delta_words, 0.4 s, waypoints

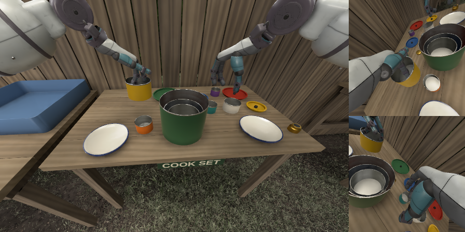R 204 202 468, 0 100 0, -49 0 87, 66, tips 15 -4 152, 30 95 155, 6 68 154. L -197 211 474, -8 99 -7, -65 -10 -75, 0, tips 73 -128 91, 30 -67 151, 3 -153 150. Base. Head -4 39. Camera 436, 0 63 78, 100 0 0

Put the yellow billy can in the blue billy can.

R up 1 tipaway 0t500500500i500500500m500501500 L right 76 up 54 near 33 tipaway 0t500500500i500508497m506491495
